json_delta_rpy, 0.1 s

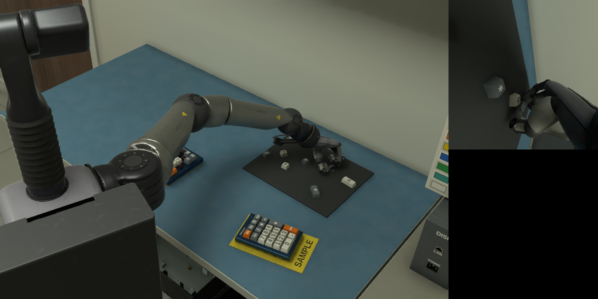R 170 -745 809, -57 -7 -82, 12 -99 0, 12, tips 14 22 91, 14 57 92, 5 37 62, -9 34 55. Base. Camera -682 65 1787, 68 -38 -62, -48 -88 1

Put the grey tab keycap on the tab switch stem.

{"arm": {"grip": 0.13, "thumb": {"thumb_x": 0.0, "thumb_y": 3.1, "thumb_z": -0.2}, "index": {"index_x": 0.1, "index_y": -1.2, "index_z": 0.1}}}
